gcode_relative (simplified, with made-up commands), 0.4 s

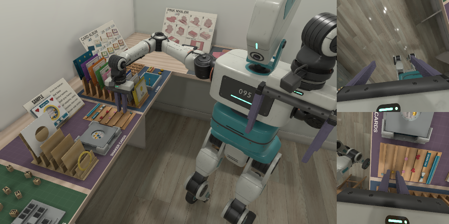R 318 -521 888, 0 0 -100, 39 -92 0, 20. L 399 187 1218, 0 0 -100, 0 -100 0, 128. Base. Camera 874 231 1603, -61 -49 -62, -65 75 4

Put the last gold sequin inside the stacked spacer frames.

T1 G91 G1 X-0.4 Y-0.3 Z-7.6
